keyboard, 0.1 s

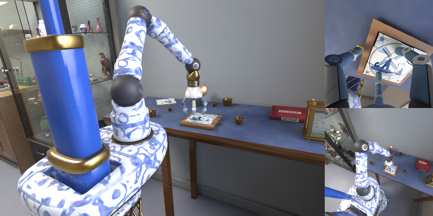R 141 360 969, 0 100 0, 78 0 -63, 85, tips 0 -52 146, 43 25 146, -43 25 147. Base. Camera 399, -2 31 95, 100 8 0

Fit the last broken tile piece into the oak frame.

> z31 thumb 0 -3 0 index 4 2 0 middle -3 2 0
